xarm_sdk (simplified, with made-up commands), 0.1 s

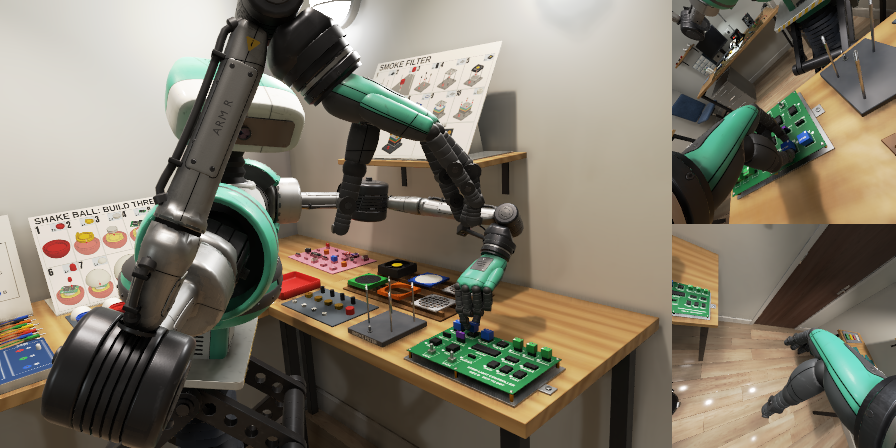R 299 -434 383, 0 -1 -100, 100 0 0, 96, tips 15 -12 123, 21 106 124, 4 106 125, -13 107 122, -28 104 102. L 512 38 51, -5 -6 -100, 81 58 -8, 4, tips 15 -34 125, 15 -61 125, 7 -45 66, -10 -41 59, -21 -41 54. Base. Camera 216 -901 486, 4 98 -21, 99 -6 -9
right.set_servo_cartesian([299.3, -434.3, 383.4, 180.0, 0.5, 90.0])
right.set_gripper_position(850)
right.move_thumb(14.9, -12.0, 123.1)
right.move_index(21.1, 105.6, 124.2)
right.move_middle(3.9, 106.3, 125.3)
right.move_ring(-12.6, 106.7, 121.6)
right.move_little(-28.2, 104.4, 102.2)
left.set_servo_cartesian([512.2, 38.3, 50.6, -175.7, 1.0, 125.8])
left.set_gripper_position(32)
left.move_thumb(14.7, -34.0, 124.5)
left.move_index(15.5, -60.7, 125.2)
left.move_middle(6.7, -44.6, 66.3)
left.move_ring(-9.6, -41.3, 59.3)
left.move_little(-21.3, -40.9, 53.8)
base.move(0.0, 0.0, 0.0)

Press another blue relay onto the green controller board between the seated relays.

right.set_servo_cartesian([299.0, -434.1, 383.8, 179.9, 0.6, 90.0])
left.set_servo_cartesian([511.3, 37.7, 51.0, -175.3, 2.5, 126.0])
left.set_gripper_position(0)
left.move_thumb(15.2, -39.5, 123.1)
left.move_index(15.9, -56.0, 123.8)
left.move_middle(6.7, -44.0, 66.6)
left.move_ring(-9.7, -41.4, 59.0)
left.move_little(-20.8, -40.2, 54.2)
base.move(0.1, 0.0, 0.0)
